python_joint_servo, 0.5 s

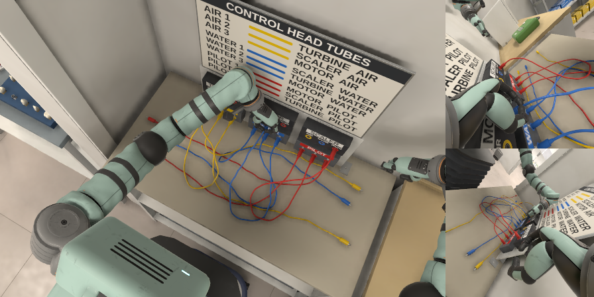R joints 72 66 -51 57 152 -106 -52, 560 -361 257, 15 0 -99, 1 100 0, 8, tips 15 25 90, 15 54 92, 5 36 62. L joints 66 11 -22 55 97 -103 -16, 565 -4 152, -5 -1 -100, -12 99 0, 0, tips 14 -32 90, 16 -44 93, 6 -38 53. Torso joints 318. Base. Camera 99 -122 1130, 34 19 -92, 47 -88 -1
right.servo_j([1.258, 1.148, -0.898, 0.989, 2.661, -1.842, -0.905])
right.gripper.move(0.008)
right.move_thumb(0.015, 0.025, 0.090)
right.move_index(0.015, 0.054, 0.092)
right.move_middle(0.005, 0.036, 0.062)
left.servo_j([1.149, 0.195, -0.383, 0.964, 1.696, -1.795, -0.275])
left.gripper.move(0.000)
left.move_thumb(0.014, -0.032, 0.090)
left.move_index(0.016, -0.044, 0.093)
left.move_middle(0.006, -0.038, 0.053)
torso.move(0.318)
base.move(0.000, 0.000, 0.000)

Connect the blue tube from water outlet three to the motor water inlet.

right.servo_j([1.261, 1.140, -0.899, 0.973, 2.661, -1.847, -0.908])
right.move_index(0.014, 0.054, 0.092)
left.servo_j([1.126, 0.204, -0.395, 1.031, 1.623, -1.740, -0.310])
left.move_thumb(0.018, -0.053, 0.076)
left.move_index(0.021, -0.024, 0.075)
